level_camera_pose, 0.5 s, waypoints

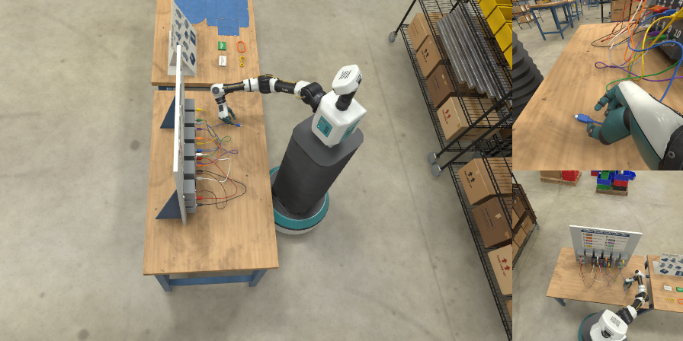R 86 1926 1337, 63 76 -12, -18 0 -98, 16, tips 15 25 124, 15 69 126, 6 44 74, -10 41 66, -22 39 59. Base. Camera 1968, 11 88 45, 99 -12 0
R522981584563576488482500402016t500500500i500500500m500500500r500500500l500500500 B500500500

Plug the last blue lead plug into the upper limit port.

R528988583563577488481500402016t499500500
